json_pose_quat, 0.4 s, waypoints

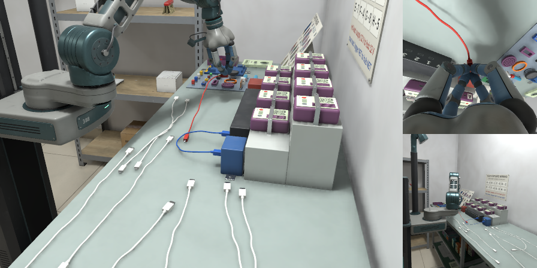R 474 443 929, 23 14 -96, 23 95 20, 3, tips 0 -12 158, 14 0 159, 0 10 157, -9 0 158. Base. Camera 743 -795 1276, -26 86 -44, 96 28 -1
{"arm": {"position": [0.474, 0.443, 0.929], "rotation": [0.107, 0.125, 0.983, 0.086], "gripper": 0.003, "thumb": [0.000, -0.012, 0.158], "index": [0.014, 0.000, 0.159], "middle": [0.000, 0.010, 0.157], "ring": [-0.009, 0.000, 0.158]}, "base": [0.000, 0.000, 0.000]}

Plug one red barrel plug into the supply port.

{"arm": {"position": [0.524, 0.473, 0.933], "rotation": [0.072, 0.327, 0.942, 0.035], "gripper": 0.000, "thumb": [0.000, -0.006, 0.155], "index": [0.005, 0.000, 0.154], "middle": [0.000, 0.004, 0.154], "ring": [-0.002, 0.000, 0.154]}}
